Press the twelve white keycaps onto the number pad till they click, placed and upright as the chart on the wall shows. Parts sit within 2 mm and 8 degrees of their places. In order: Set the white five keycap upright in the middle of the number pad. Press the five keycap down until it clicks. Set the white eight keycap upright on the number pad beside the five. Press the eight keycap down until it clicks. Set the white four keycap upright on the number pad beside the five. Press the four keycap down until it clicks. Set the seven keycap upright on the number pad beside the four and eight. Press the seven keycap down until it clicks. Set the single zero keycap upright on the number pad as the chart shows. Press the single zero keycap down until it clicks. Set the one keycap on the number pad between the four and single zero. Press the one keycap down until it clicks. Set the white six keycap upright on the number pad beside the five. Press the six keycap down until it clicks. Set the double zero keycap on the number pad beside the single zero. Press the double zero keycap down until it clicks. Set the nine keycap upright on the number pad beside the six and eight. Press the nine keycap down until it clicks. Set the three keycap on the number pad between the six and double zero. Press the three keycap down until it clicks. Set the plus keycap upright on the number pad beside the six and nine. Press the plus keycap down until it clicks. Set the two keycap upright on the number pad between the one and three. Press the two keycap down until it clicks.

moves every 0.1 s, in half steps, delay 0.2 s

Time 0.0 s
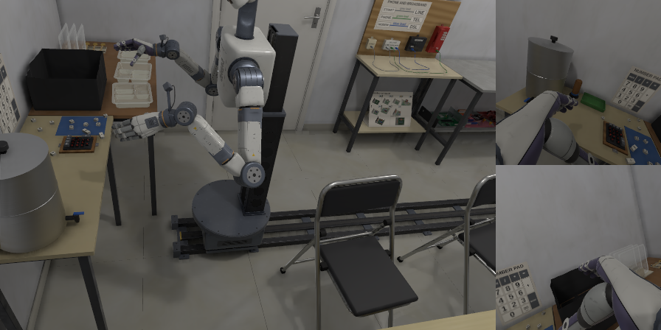C538 R377674646432542440427459554096t515488623i521606624m504606625r487607622l472604602e480721695 L417683519435556552566508574096t515512623i521394624m504394625r487393622l472396602e528712501

hold
R500494500 L500494500
R500480500e497482501 L500480500e498482499
R500462500e499464502 L500462500e498464499
R500454500e502452501 L500452500e500452500
R500458500e506454499 L502456501e503454502
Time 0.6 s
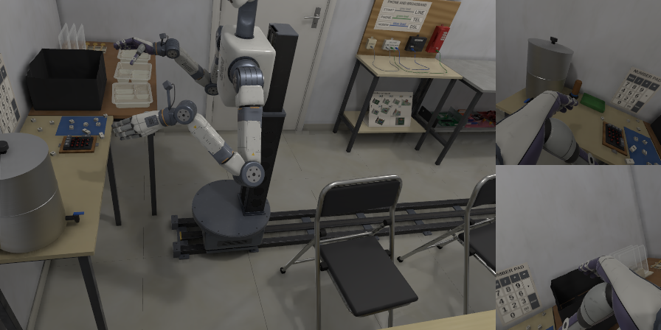C538 R377673646432542440427459554096t515488623i521606624m504606625r487607622l472604602e479720695 L417682519435556552566507575096t515512623i521394624m504394625r487393622l472396602e528711500

R500470500e506466499 L500470500e505466503
hold
hold
hold
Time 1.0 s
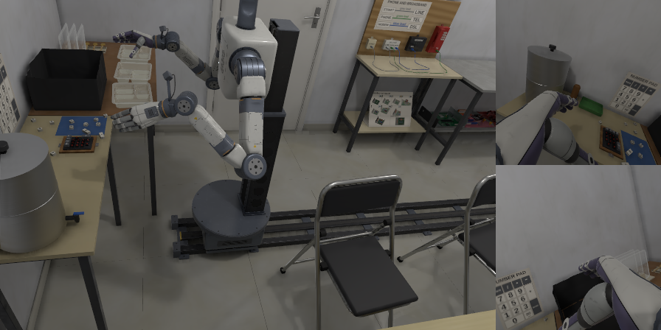C538 R377664646432542440427459554096t515488623i521606624m504606625r487607622l472604602e480711695 L417673519435556552566508574096t515512623i521394624m504394625r487393622l472396602e528702501

hold
hold
B500500501
B500500505
B501500512
